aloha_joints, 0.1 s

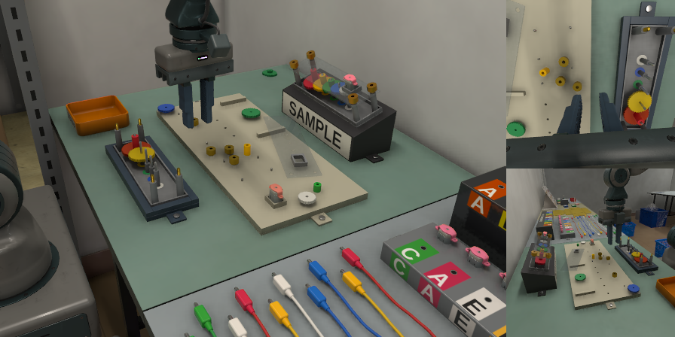R joints 2 -5 1 122 0 62 -97, 394 -5 911, 0 0 -100, -100 -10 0, 23. Torso joints 332. Camera 112 -695 1275, 41 74 -53, 88 -48 1
[0.027, -0.079, 0.011, 2.135, 0.004, 1.090, -1.687, 0.21, 0.332]

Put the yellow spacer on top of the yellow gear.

[0.041, 0.048, -0.010, 2.013, 0.002, 1.080, -1.795, 0.21, 0.332]
